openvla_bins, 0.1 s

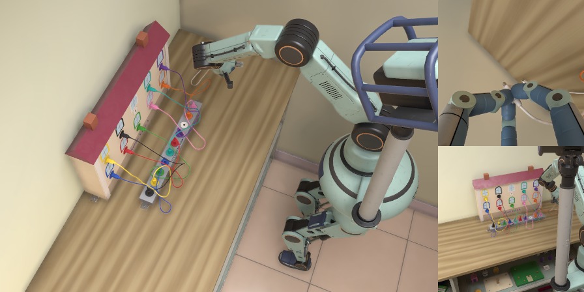R 52 -297 1841, 40 -5 92, -91 -13 39, 2, tips 0 -5 141, 11 2 143, -11 3 143. Base. Camera 2420, 4 -49 -87

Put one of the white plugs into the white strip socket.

120 135 110 140 115 140 34 128 128 128 127 128 127 128 128 128 128 128 128
